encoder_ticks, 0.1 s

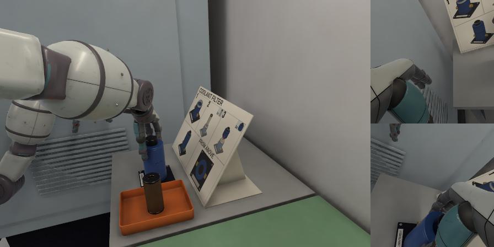R joints -20 113 34 106 -71 33 166, 708 -381 122, 0 0 -100, 79 61 0, 67, tips 26 13 154, 31 99 155, 5 103 154. L joints 55 -23 -22 121 -29 -115 6, 642 -72 161, 0 0 -100, -100 0 0, 119, tips 21 14 152, 30 -130 154, 6 -130 154. Torso joints 404. Base. Camera 332 -1001 481, 62 70 -36, 73 -68 -7
1826,3332,2429,3256,1243,2419,3933,67,26,13,154,31,99,155,5,103,154,2679,1781,1796,3419,1720,737,2116,119,21,14,152,30,-130,154,6,-130,154,404,0,0,2048

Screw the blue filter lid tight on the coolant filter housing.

1828,3331,2428,3252,1238,2417,3937,55,26,12,154,31,100,155,5,104,154,2679,1780,1796,3418,1720,738,2117,119,21,14,152,30,-130,154,6,-130,154,404,0,0,2048
